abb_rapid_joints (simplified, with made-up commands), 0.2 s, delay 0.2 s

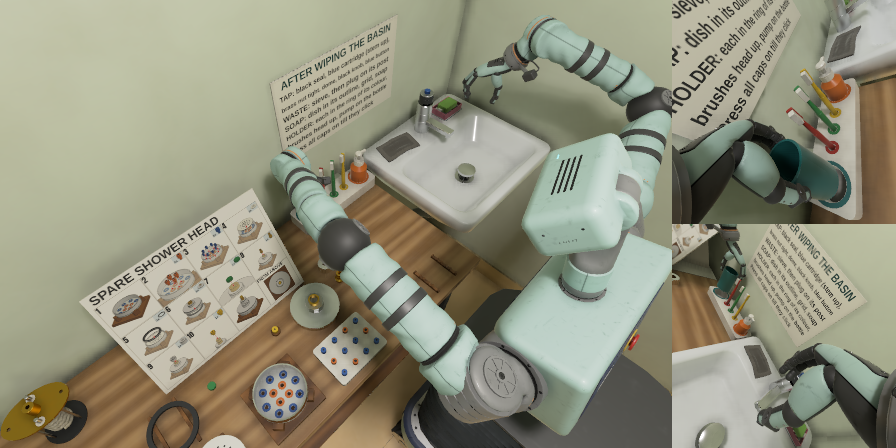R joints 77 100 -38 99 130 -88 31, 522 -382 313, 0 0 -100, 94 34 0, 52, tips 12 7 105, 17 71 106, 3 71 105. L joints 121 30 -131 46 -29 44 140, 727 71 157, 0 -1 -100, -76 65 0, 51, tips 13 -7 105, 20 -70 105, 6 -70 105. Torso joints 166. Base. Camera 112 494 968, 46 -39 -80, -69 -73 -4
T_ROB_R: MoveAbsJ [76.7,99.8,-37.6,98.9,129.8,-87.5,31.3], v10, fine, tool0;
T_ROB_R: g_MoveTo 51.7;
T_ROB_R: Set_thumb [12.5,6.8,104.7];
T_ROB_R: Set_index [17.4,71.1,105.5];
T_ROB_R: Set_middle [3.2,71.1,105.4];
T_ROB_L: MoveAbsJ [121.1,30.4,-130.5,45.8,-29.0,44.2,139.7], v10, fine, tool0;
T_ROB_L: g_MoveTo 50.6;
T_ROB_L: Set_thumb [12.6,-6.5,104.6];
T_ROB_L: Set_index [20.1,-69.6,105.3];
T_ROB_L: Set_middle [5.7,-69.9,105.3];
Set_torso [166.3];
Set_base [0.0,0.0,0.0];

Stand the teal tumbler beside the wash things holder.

T_ROB_R: Set_thumb [13.2,6.4,104.7];
T_ROB_R: Set_index [17.3,71.3,105.5];
T_ROB_R: Set_middle [3.2,71.3,105.4];
T_ROB_L: MoveAbsJ [120.2,29.8,-130.6,45.8,-29.0,42.7,140.2], v20, fine, tool0;
T_ROB_L: g_MoveTo 35.8;
T_ROB_L: Set_thumb [13.7,-20.2,103.7];
T_ROB_L: Set_index [19.5,-62.3,105.0];
T_ROB_L: Set_middle [5.6,-63.0,104.3];
Set_base [-0.2,0.1,0.0];
